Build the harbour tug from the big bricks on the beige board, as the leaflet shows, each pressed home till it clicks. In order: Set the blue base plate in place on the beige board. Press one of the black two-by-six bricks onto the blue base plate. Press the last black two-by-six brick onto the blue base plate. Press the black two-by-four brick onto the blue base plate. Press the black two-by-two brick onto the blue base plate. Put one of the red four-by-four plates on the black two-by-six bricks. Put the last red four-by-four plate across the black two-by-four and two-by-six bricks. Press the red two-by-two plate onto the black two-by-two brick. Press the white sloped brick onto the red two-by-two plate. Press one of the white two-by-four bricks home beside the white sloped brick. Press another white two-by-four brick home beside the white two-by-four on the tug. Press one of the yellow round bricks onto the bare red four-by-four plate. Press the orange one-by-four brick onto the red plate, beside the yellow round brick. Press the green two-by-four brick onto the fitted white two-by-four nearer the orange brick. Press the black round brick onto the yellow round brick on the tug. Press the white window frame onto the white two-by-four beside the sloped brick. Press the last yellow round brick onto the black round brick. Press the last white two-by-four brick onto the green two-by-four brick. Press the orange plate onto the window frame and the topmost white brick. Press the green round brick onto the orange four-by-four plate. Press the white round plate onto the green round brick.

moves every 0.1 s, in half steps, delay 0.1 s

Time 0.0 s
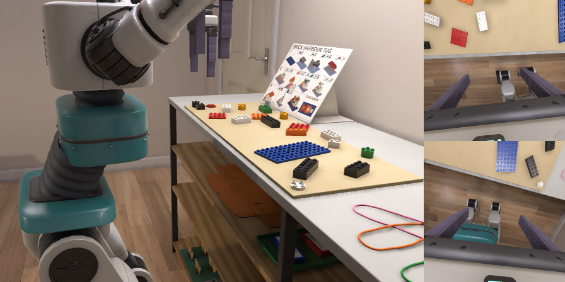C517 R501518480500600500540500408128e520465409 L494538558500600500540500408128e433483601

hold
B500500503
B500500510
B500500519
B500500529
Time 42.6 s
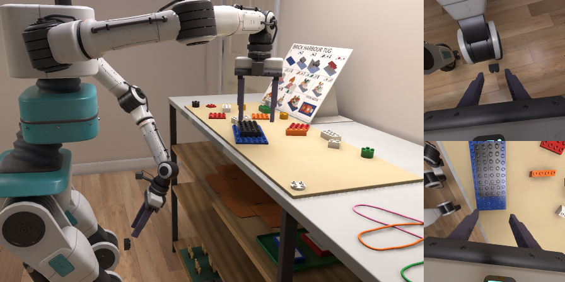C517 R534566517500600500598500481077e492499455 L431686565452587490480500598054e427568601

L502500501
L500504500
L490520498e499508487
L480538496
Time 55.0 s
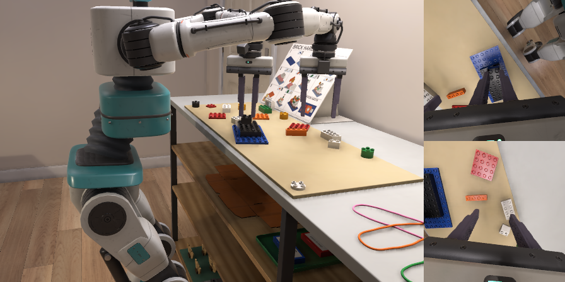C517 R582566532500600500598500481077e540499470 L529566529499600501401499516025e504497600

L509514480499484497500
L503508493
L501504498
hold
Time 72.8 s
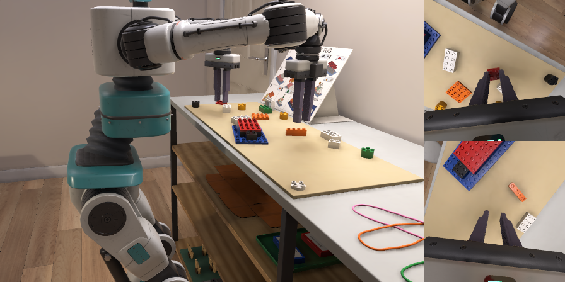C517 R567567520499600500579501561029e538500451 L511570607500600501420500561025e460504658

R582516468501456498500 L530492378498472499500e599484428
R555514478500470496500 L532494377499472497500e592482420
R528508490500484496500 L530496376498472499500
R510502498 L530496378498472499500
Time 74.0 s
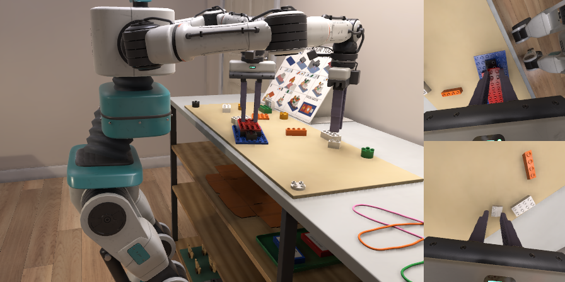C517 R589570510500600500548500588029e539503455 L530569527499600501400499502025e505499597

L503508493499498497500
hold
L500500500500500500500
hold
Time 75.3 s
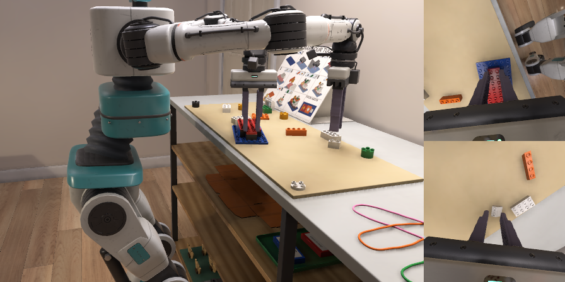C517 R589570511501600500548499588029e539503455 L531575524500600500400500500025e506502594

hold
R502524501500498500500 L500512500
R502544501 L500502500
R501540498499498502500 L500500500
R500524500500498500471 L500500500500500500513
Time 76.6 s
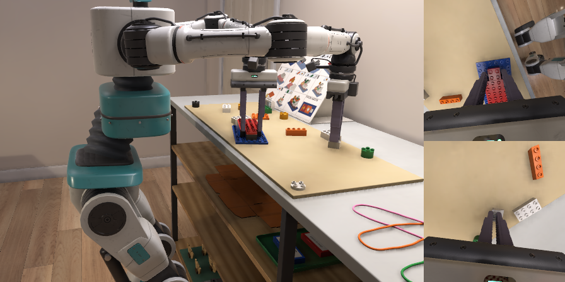C517 R589578511500600500547500588009e539507454 L531575524500600500400500500038e506502595

R466462509500542500500e495474487 L490464568500472500500
R453470512499558502500e492476483 L487474605499456502500
R449478512499566502500 L483486624499448502500
R448482514499570502500 L482492625502448501500
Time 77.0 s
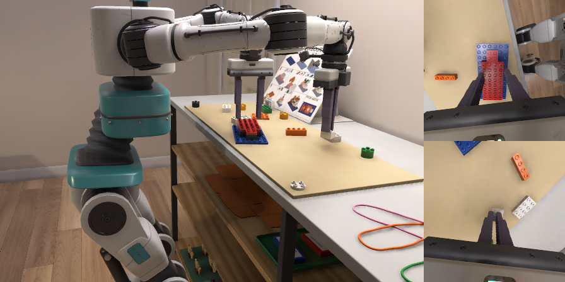C517 R582571512501600500571499570008e538502452 L529567538500600500402500480063e502496609

R448486514499570502500 L482496625502448501500
R449490512500568500500 L482498625501446503500e439498600
R448492514502568501500 L482502625501446503500e431496592
R448492514501570503500 L482502625502448501500e423498586
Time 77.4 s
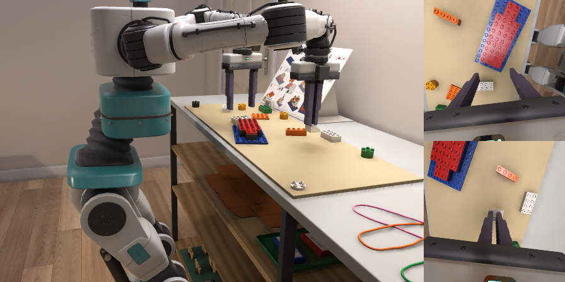C517 R571567516501600500597499525008e537500449 L525566566500600499418500443078e490495633

R449494512499570502500 L484502626502448501500
R449496512499568502500 L484504626502446501500
R449496512500568500500e496484498 L482506625501448503500
R448496514500570500500e497484501 L481508623501448503500
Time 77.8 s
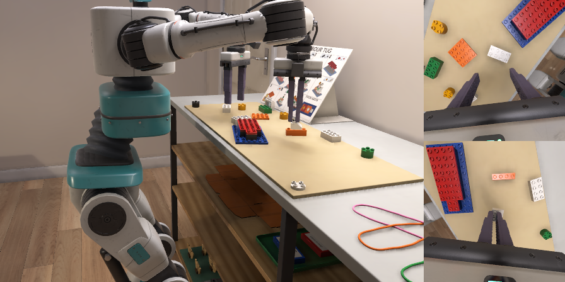C517 R561566518501600500598499480008e536498447 L522567590500600500443500418078e472497651

R448496514501570503500e497486501 L483510619502450501500
R448498514501568503500 L485510609502454501500
R449500512500568500500 L489510585502464501500
R446500514500570500500 L492510558502476501500
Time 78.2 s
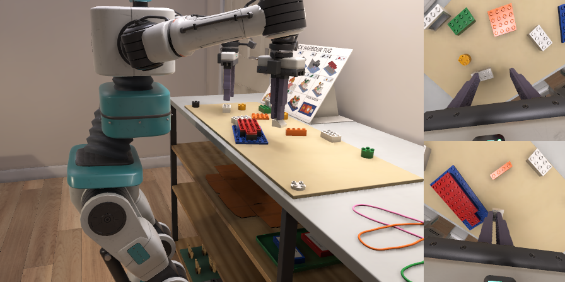C517 R548565522500600500570500429008e535495448 L518569620500600499483499401078e454501660

R448502514501570503500 L496508529
R451502513501566503500e499482513 L499504508501498498500
R458504510500556500500
R466504509500546500500
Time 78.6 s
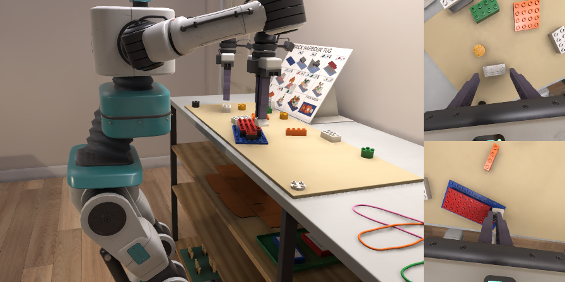C517 R538565524500600500531500405008e535492450 L517570628500600500494499400078e450502662

R478506506501530503500
R488506503501516503500
R495504502500508500500
hold
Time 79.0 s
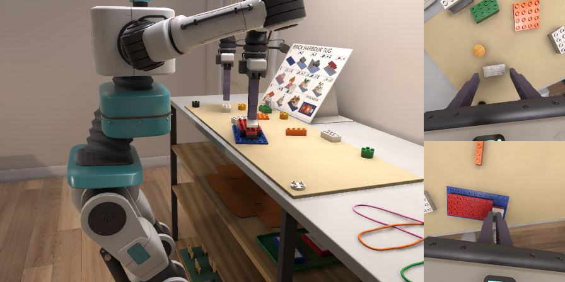C517 R531567526499600500501500400008e535490451 L517570628500600500494500400078e450502662

hold
hold
R501506498500498500500
R501512498
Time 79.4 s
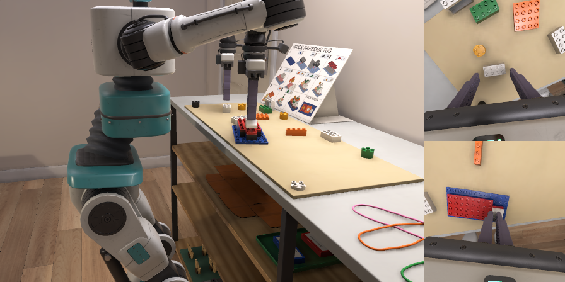C517 R531567526500600500500500400008e535490452 L517570627500600500494500400078e450502662

R502514501500498500500
R502514501
R500518500
R498522499
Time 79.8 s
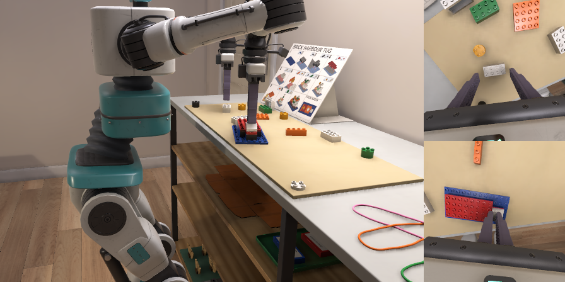C517 R531569526500600500501500400008e536492452 L517570627500600500494500400078e450502662

hold
R498518499
hold
hold
R498508499 L503520499
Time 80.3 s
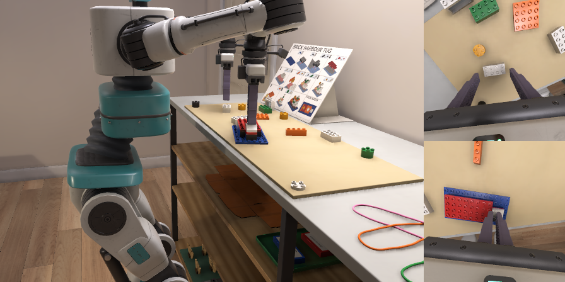C517 R531570526501600500501500400008e536492452 L517570627500600500494500400078e450502662

R498502499 L503540499
R498500499 L500538500
R498500499499500502513 L500524500500500500468e503500499
L500512500
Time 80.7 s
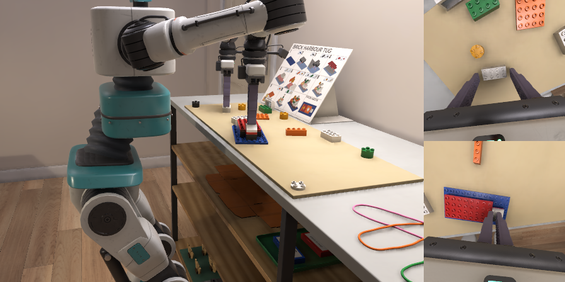C517 R531570526500600500501500400008e536492452 L517577627500600500494500400078e450504662

R500500500
hold
hold
hold
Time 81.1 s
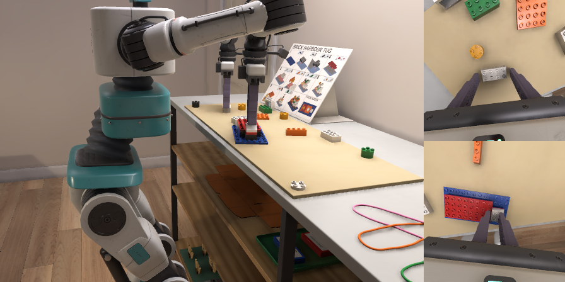C517 R531570526500600500501500400021e536492452 L517578627500600500494500400078e450504662

hold
hold
hold
hold
R502496501 L501496498
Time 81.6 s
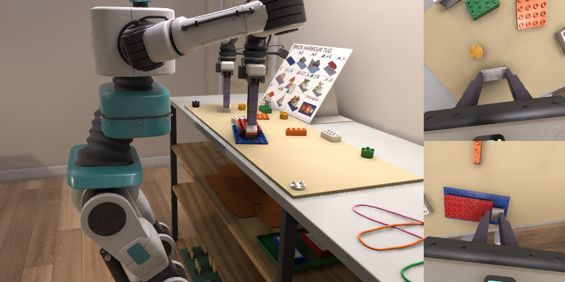C517 R531570526500600500501500400021e536492452 L517578627500600500494500400057e450504662

R511478500501498498500 L502478486500506500500
R528462501501496498540 L505460467500514500500
R567466506500492500540e498490504 L510454432502530501500
R606482512500488500540e504500515 L517458401500546500500
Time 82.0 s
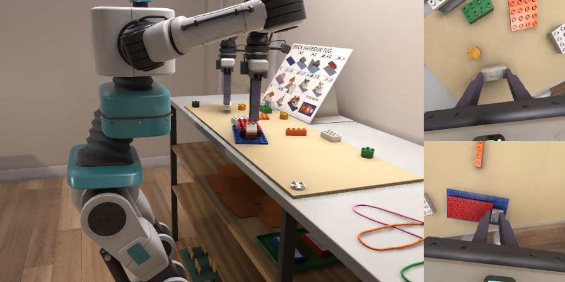C517 R534566526500600500503500400021e535491451 L517573624500600500489500401057e452502661

R624498511500486500540e510512526 L518468384499554502500
R626508511500484500540e514520537 L518476379499556502500
R626512511500484500531e515522546 L519480377498556499500
R626516511501484498500e515522557 L520484375498556499500
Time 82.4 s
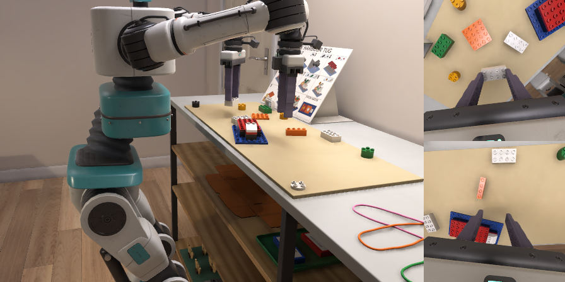C517 R556564528499600500511500401057e537493457 L520567603499600501457500410057e469497653

R622520512500486496500e511522564 L520488375498556499500
R612522510500486496500 L517490376498556499500
R586520509501490498500 L519492377498556499500
R558518508501494498500 L519494377498556499500e566498404
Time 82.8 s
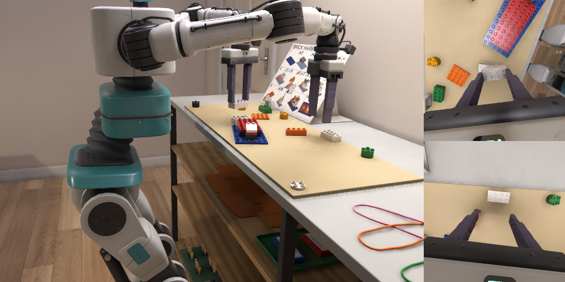C517 R585568531499600500524500403078e540499471 L525563572500600501420500440057e487494636

R531512505500496496500 L519496377498556499500e558498399
L520498380498554499500e547500398
L516500398498546499500
L513504421499536497500
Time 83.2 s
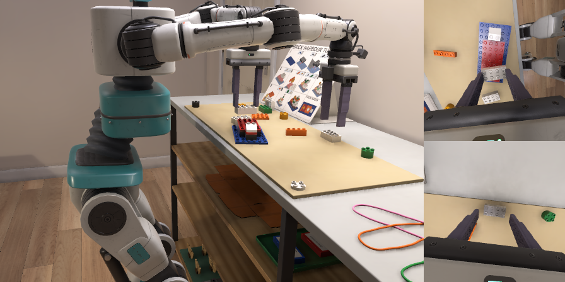C517 R593570532499600500527500404078e540502478 L529562548499600501403499474057e500494614

R500500500 L508506451499524497500
L505504474498512499500
L502502490498504499500
hold
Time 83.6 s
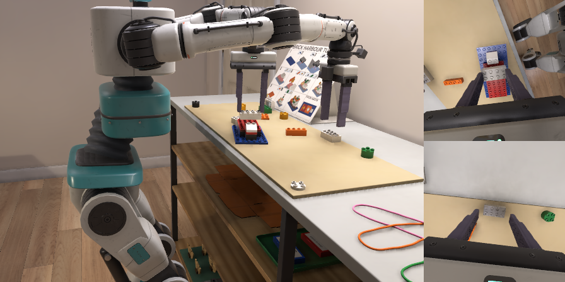C517 R593570531500600500527500404078e540501478 L531563533500600500400500499057e503495602

hold
hold
L500514500
L500528500
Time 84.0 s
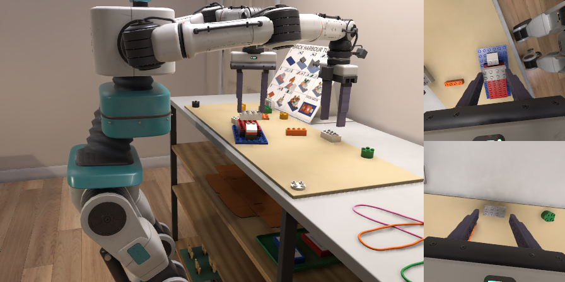C517 R593570532500600500527500404078e540501478 L531563532500600500400500500057e503495602

L498526499
L499518497
L501514498
L500514500
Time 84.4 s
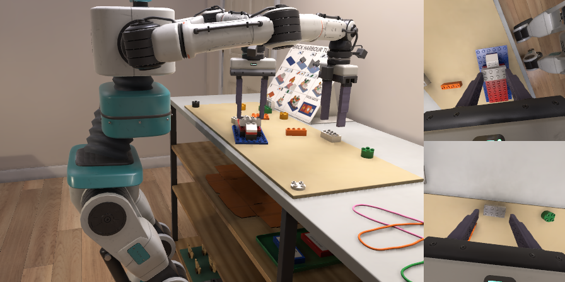C517 R593570532500600500527500404078e540501478 L531568532500600500400500500057e504498602

L500524500
L499534502e502512501
L499534502e503512499
L499530502501500503500e503514499
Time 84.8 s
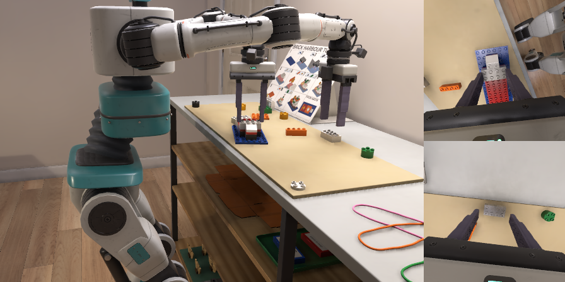C517 R593570532500600500527500404078e540501478 L531570532501600500400501500057e504499602

L499530502e502510495
Le502510496
hold
R502504501 L499526502
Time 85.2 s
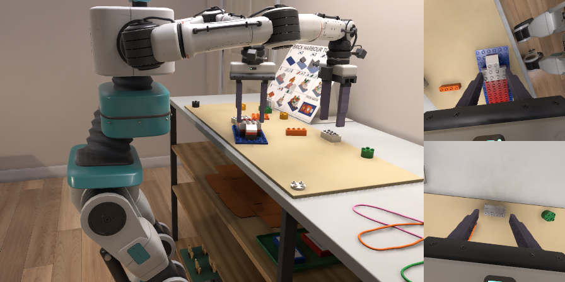C517 R593570532500600500527500404078e540502478 L531570532500600500400500500057e504498602

R503522499 L499514502
R501540498 L499502502
R501538498 L499500502
R500526500500500500468 L499500502502500501513
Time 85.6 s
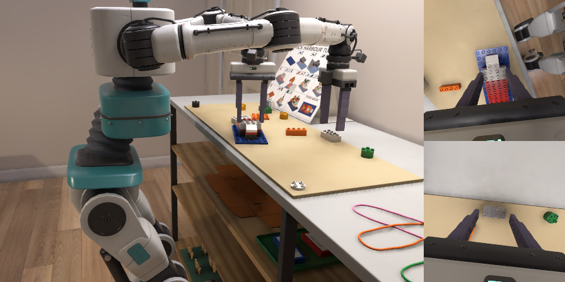C517 R593575531500600500527500404078e541504477 L531570532500600500400500500057e504498602

R500512500
hold
hold
hold
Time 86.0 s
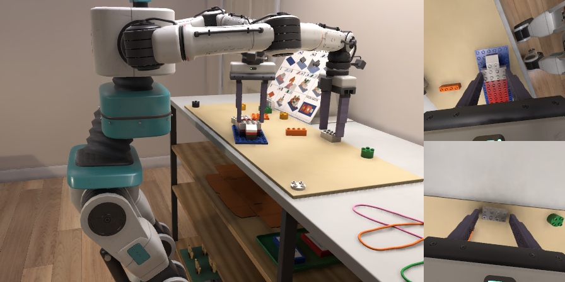C517 R593578531500600500527500404078e541506477 L531570532500600500400500500062e504498602

hold
hold
hold
R498496499 L500496500
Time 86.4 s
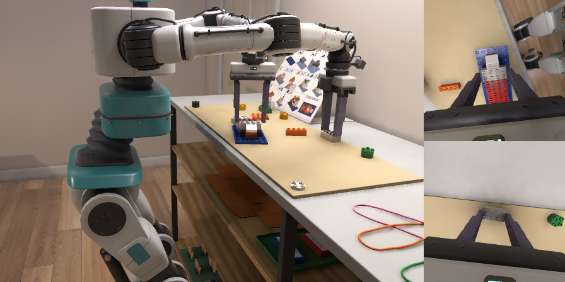C517 R593578531500600500527500404056e541505477 L531570532500600501400500500070e504498602

R488476501500494500500 L500474509500496500500
R474454504500482500500 L502454525500486500476
R439444510500462500500e495458463 L500456565500464500500
R404446515499444502500 L501470603500444500500
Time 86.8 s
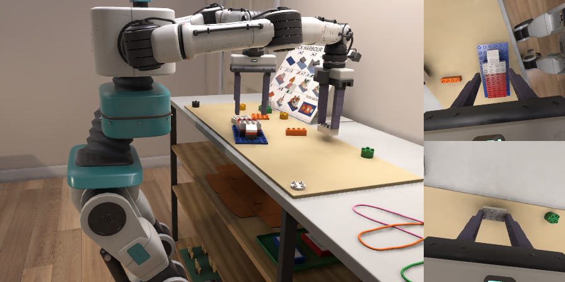C517 R588571532501600500536500407056e541503475 L531564536500600501400500491070e503496604

R389456515499434502500 L502484621499434502500
R386466516499430502500 L503494623499430502500e451490597
R386476516499430502500 L503502623502430501500e445490590
R384482517499432502500 L501506623502432501500e444500583
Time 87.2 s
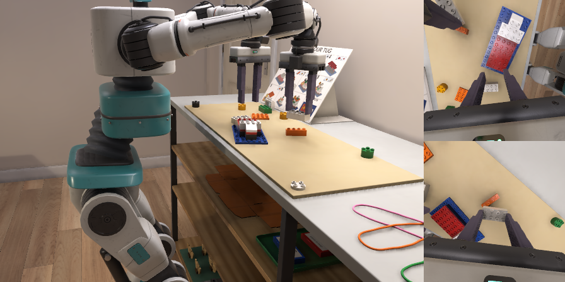C517 R565562535501600500577499436056e539495465 L532561563500600499418500443046e494493625

R384490517498432504500 L503508623502432501500e440506576
R388496516498432504500 L502510625502430501500e440508568
R403502517499440502500 L503512623500430500500e439508560
R423508512499454502500 L503514623500432500500
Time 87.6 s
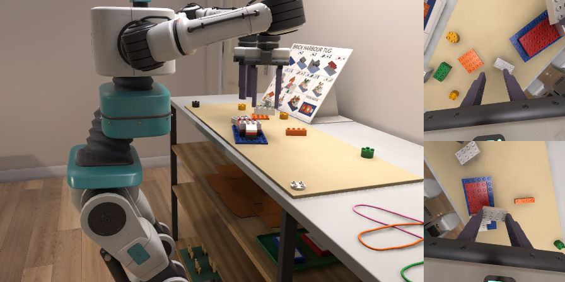C517 R540560539501600500598499482056e538493464 L532563590500600500458500409046e481494642

R451514507501472503500 L503516623502432501500
R477516503501486503500 L504518622502432501500
L503520617502434501500
L502520610502438501500e462508523
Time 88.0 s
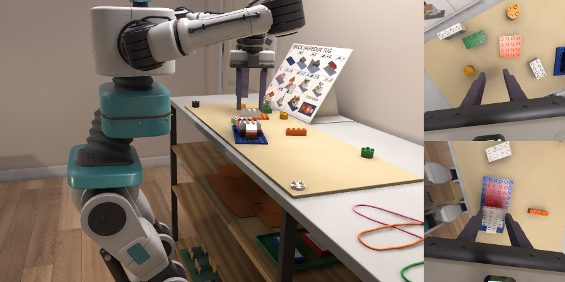C517 R531563540500600500600500500056e539494465 L533566617500600499509499400046e468497653

L502518586502452501500
R500500500 L501514557500468500500
L501510529
L500504509503496499500
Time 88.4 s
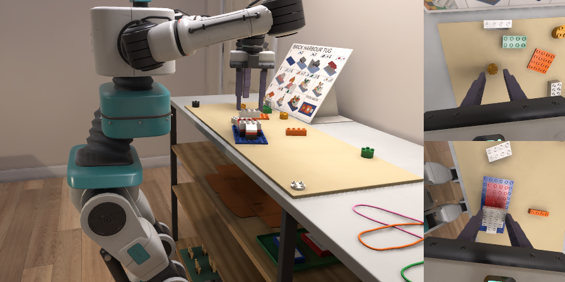C517 R531563540500600500600500500056e539494466 L533570633500600499539499408046e462500657

hold
hold
hold
hold
R500514500
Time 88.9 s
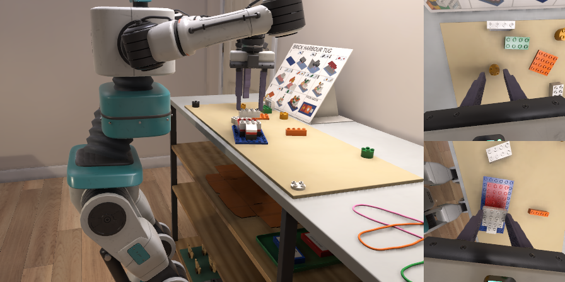C517 R531563540500600500600500500056e539494466 L533570635500600500541500409046e461500657

R501528498e502506501
R499528497
R499518497
R501514498
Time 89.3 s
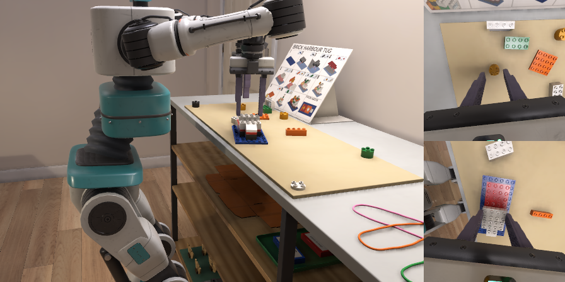C517 R531568540500600500600500500056e539495466 L533570634500600500541500409046e461499657

R502514501
R500522500
R500532500
R500532500
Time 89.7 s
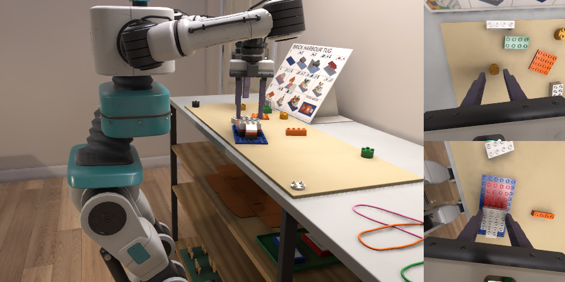C517 R531570540500600500600500500057e539496465 L533570634500600500541500409046e461499657

hold
hold
R500514500 L502522501
R500502500 L502542501
R500500500 L502540501
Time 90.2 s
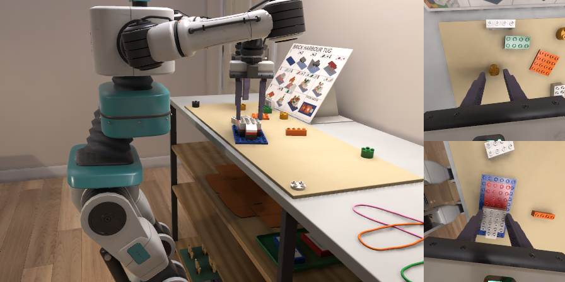C517 R531570540500600500600500500056e540497465 L533572634500600500541500409046e461500657

R500500500499500502513 L502524501500500500468
L500510500
L500504500
hold
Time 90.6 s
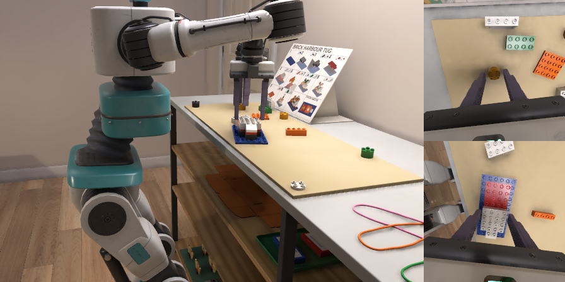C517 R531570540500600500600500500069e540497465 L533578634500600500541500409046e462503657

hold
hold
R500496500 L499496497
R504480500 L499478487
R515464500500500500514 L500458470500504500500
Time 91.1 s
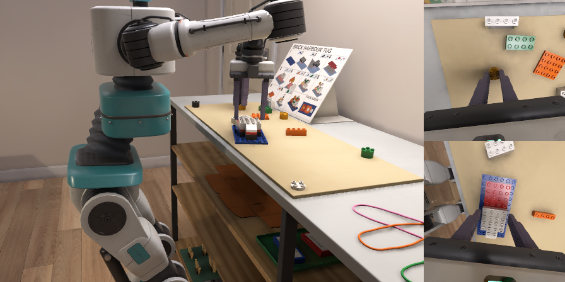C517 R531570540500600500600500500069e540497465 L533578634500600500541500409025e462503658

R549468502 L499452432500510500500
R585482505e498496504 L498456399500516500500e531470479
R602500506e502504510 L499464382500518500500e545470467
R606512507501502498500e504514517 L497474377499518502500e551476463
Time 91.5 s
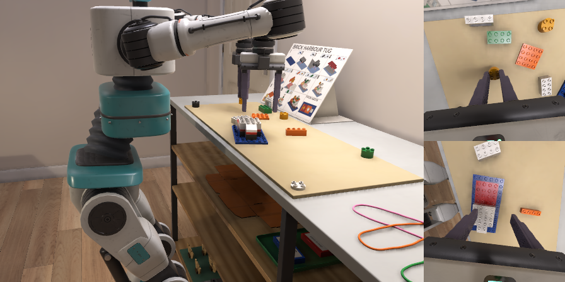C517 R539564540499600500600501500083e539495465 L533570623500600500536500407025e466498655

R601522505e506518522 L496482374497518501500e557480455
R588526504 L496484374497518501500
R566524505 L496486374498518499500
R542522503 L498492375500520500500
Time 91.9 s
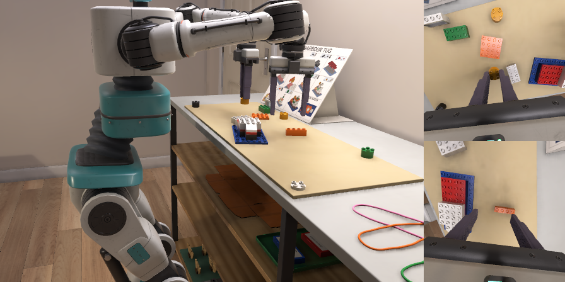C517 R563567541499600500600501499083e540499470 L532563593500600500521500402025e478493645

R522512501 L498494375500520500500e559484425
L496496378498518499500
L497500396498514499500
L497504418497512501500
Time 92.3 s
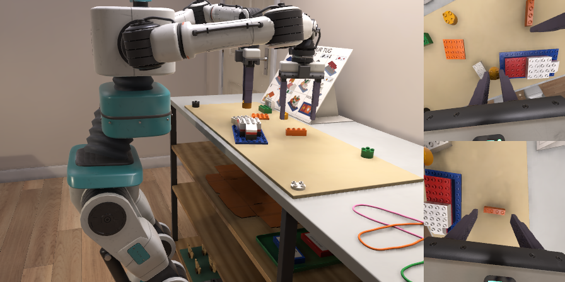C517 R569570542500600500600500499083e541501472 L531562565500600501507501400025e491490628

L499506447498508499500
L501506472498504499500
hold
hold
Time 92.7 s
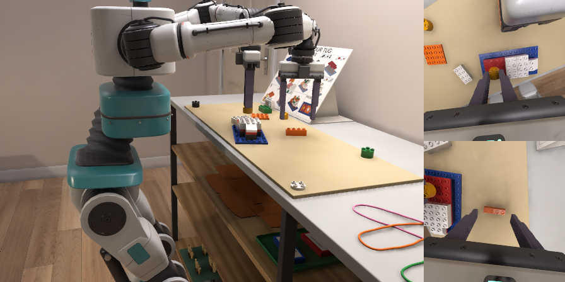C517 R569570542500600500600500499083e541501472 L531563552500600500500500400025e497491619

L500500500
hold
L500502500
L499514502
L497526501500498500500
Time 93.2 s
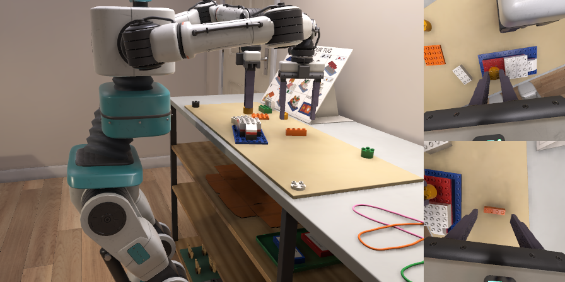C517 R569570542500600500600500499083e541501472 L531563552500600500500500400025e497491619

L500526500
L501518498
L500514500e501498498
L500514500
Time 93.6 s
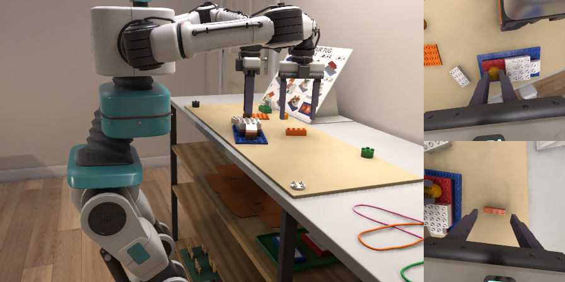C517 R569570542500600500600500499083e541501472 L531568552500600500501500400025e498494619

L500518500
L500526500
L500524500
R502502501
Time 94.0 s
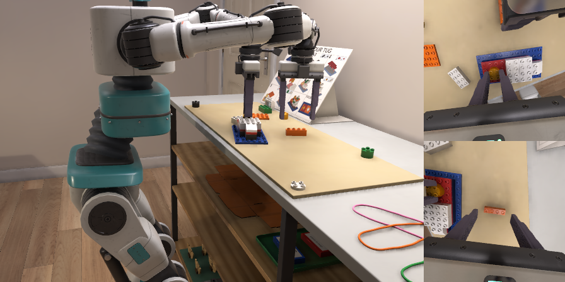C517 R568570542500600500600500499083e541501472 L531570552500600500501500400025e498494619

L500522500
hold
R502504501 L500520500
R502520501 L500510500
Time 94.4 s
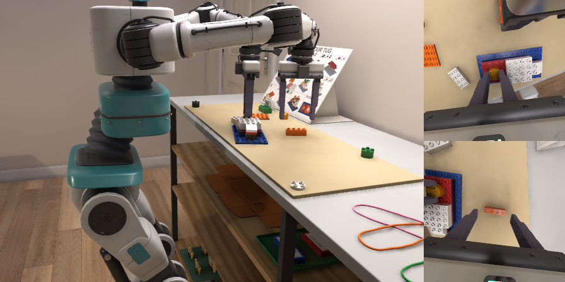C517 R568570542500600500600500499083e541501472 L531570552500600500501500400025e498494619

R504538502 L500502500
R502544501 L500500500
R502538501
R500528500
